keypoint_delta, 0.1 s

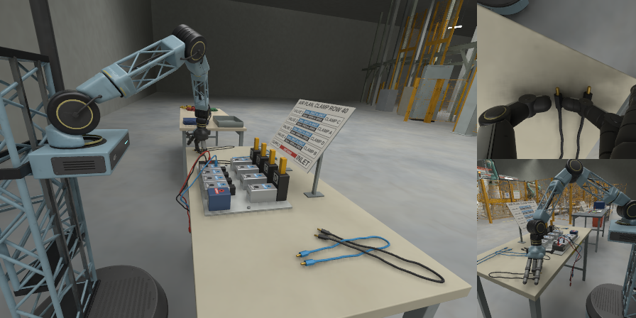R -235 442 1392, -9 99 13, -54 -16 83, 16, tips 0 -20 157, 30 125 157, 0 19 160, -30 123 158. Base. Camera 1309, 2 32 95, 100 -5 0

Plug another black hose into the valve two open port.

R496501505507500492502501500t500497502i500500499m500501500r500502499 B500500500
